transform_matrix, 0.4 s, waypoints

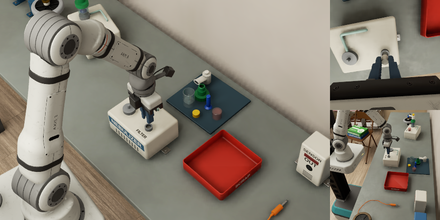R 442 112 961, 0 -1 -100, 4 -100 1, 15. Base. Camera -69 -832 2229, 34 56 -76, 82 -57 -5
matrix: 0.999 0.041 0.004 0.442 0.041 -0.999 -0.007 0.112 0.004 0.007 -1.000 0.961; gripper: 0.015
base: 0.000 0.000 0.000

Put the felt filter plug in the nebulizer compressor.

matrix: 0.999 0.041 0.001 0.441 0.041 -0.999 -0.006 0.113 0.000 0.006 -1.000 0.957; gripper: 0.012
